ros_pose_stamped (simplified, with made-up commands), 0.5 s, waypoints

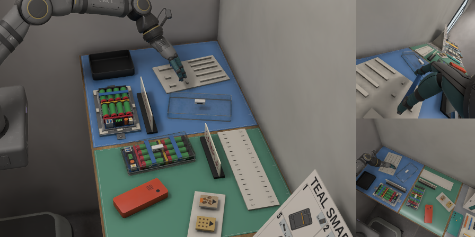R 641 117 53, 34 1 -94, 20 -98 6, 81, tips 12 -9 104, 18 82 106, 4 88 105. Base. Camera 350 -1220 1043, 16 74 -66, 98 -21 1
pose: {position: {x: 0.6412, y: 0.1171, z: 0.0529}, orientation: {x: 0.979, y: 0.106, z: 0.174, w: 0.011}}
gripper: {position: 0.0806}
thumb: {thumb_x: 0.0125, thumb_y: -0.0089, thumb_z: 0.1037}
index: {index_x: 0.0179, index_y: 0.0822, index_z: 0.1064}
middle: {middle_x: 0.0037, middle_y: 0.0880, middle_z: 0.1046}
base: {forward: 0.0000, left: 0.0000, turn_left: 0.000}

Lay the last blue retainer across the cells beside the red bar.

pose: {position: {x: 0.5511, y: 0.0650, z: 0.1075}, orientation: {x: 0.898, y: 0.404, z: 0.169, w: -0.045}}
gripper: {position: 0.0642}
thumb: {thumb_x: 0.0127, thumb_y: -0.0010, thumb_z: 0.1055}
index: {index_x: 0.0177, index_y: 0.0811, index_z: 0.1064}
middle: {middle_x: 0.0038, middle_y: 0.0800, middle_z: 0.1055}
